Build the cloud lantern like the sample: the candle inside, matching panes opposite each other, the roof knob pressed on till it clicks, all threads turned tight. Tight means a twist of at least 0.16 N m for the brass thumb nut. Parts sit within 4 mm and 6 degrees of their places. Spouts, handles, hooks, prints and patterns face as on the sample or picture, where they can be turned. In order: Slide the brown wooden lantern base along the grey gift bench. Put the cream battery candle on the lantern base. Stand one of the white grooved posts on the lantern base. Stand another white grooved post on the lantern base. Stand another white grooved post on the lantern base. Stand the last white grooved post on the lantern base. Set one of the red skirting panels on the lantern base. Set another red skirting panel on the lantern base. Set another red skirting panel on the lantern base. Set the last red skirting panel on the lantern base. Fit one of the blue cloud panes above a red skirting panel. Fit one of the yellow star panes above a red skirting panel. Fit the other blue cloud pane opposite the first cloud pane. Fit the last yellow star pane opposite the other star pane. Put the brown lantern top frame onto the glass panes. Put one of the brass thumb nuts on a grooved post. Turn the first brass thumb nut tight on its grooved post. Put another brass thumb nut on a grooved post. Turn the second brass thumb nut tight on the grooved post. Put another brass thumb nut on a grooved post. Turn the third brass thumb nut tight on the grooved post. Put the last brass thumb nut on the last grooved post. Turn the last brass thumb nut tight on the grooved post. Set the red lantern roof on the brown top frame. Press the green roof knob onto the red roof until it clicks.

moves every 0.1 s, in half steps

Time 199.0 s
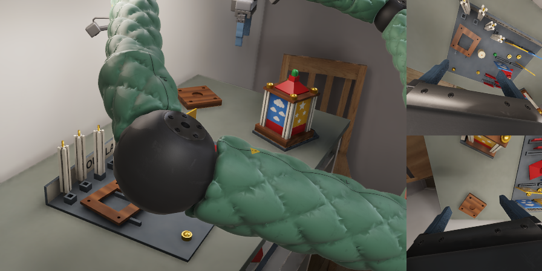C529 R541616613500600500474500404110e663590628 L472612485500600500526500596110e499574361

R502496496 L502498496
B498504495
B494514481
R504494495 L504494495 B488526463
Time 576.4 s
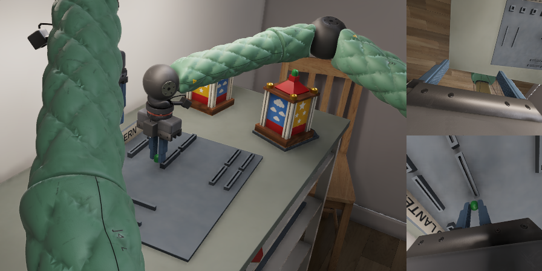C529 R485668516500600500583500444017e599594571 L465597415500600500552500585110e497585300

R520420554500494500500
R525428565500494500500
R527436576500496500500
R529444582500496500500
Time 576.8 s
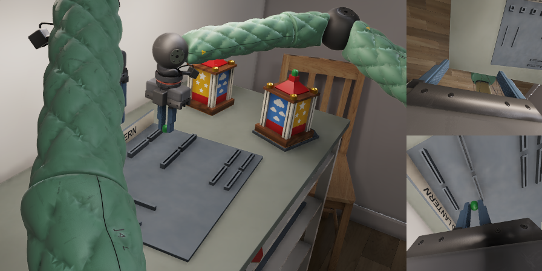C529 R490653530500600500585500447017e608589576 L466597415500600500552500585110e497585300

R531446588500494500500e537490519
R531450588500494500500e536490517
R532452590500494500500
R532456590500494500500
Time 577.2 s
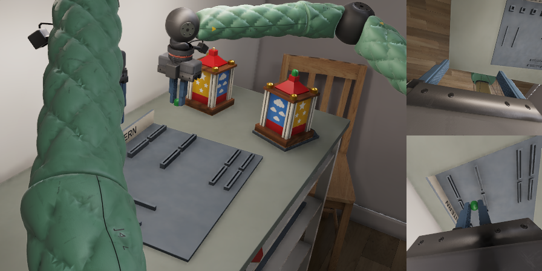C529 R496642549500600499587500451017e619586581 L465597414500600500552500585110e497585300

R532458590502494499500
R532458594502494499500
R531462592500494500500
R531464592501496502500
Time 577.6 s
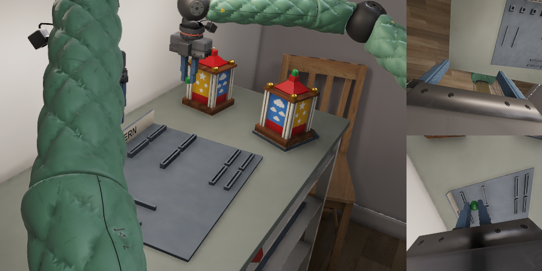C529 R502634569500600500589500455017e628585585 L465597415500600500552500585110e497585300

R532464594501496502500e519498507
R534464593500494500500
R534466593500494500500
R533470596502494499500
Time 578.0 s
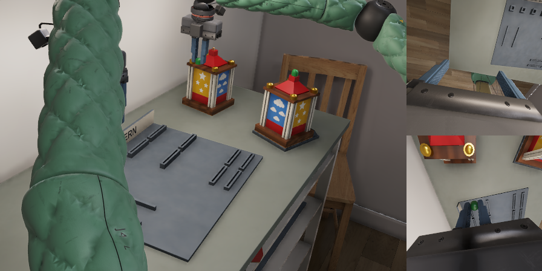C529 R509627590500600499591500459017e636584587 L466597415500600500552500585110e497585300

R533470596502494499500
R532472594501494502500
R534476593501494502500
R533480591
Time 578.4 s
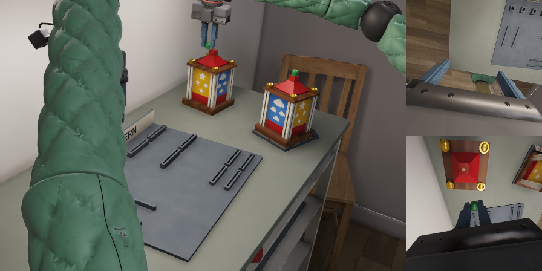C529 R516621611500600500593500463017e640585589 L465597415500600500552500585110e497585300

R529488582500496500500e485502496
R523502562502494499500
R516510542
R509516520
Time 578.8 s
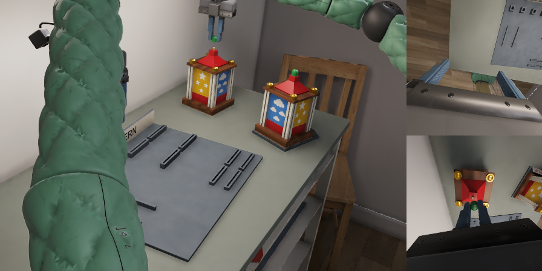C529 R520622626500600500594500466017e641586589 L466597415500600500552500585110e497586300

R503514505
R502508499
hold
hold
hold
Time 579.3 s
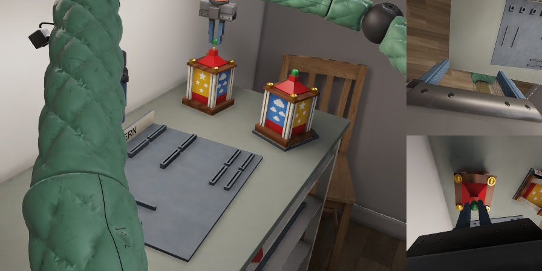C529 R521624627500600500594500466017e641587590 L466597415500600500552500585110e497586300

hold
hold
R502498496
hold
hold
R502496499
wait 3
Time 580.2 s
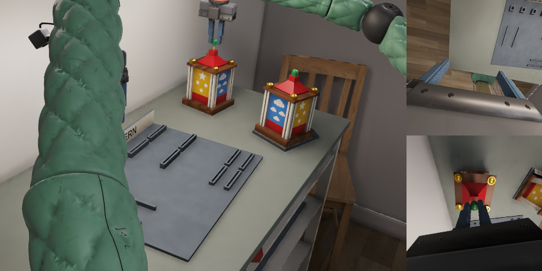C529 R520624626500600500594500466017e641587590 L466597415500600500552500585110e497586300

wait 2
R502502499
R501508497
R501512497498500501500
R502512499
